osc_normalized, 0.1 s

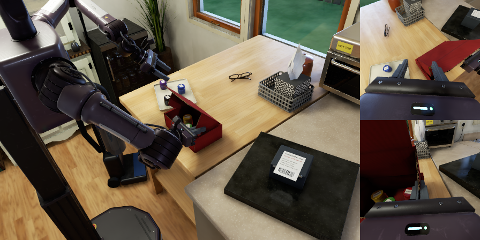R 516 -213 104, 97 0 -26, -1 -100 -1, 2. L 518 35 262, 61 -38 -70, -60 -80 -8, 63. Base. Camera 29 -921 887, 37 67 -64, 83 -55 -10

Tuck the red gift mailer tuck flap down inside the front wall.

[0.000, 0.000, 0.000, 0.000, 0.000, 0.000, 1.00, 0.015, -0.040, 0.021, 0.024, 0.036, -0.105, -0.14, 0.000, 0.000, 0.000]
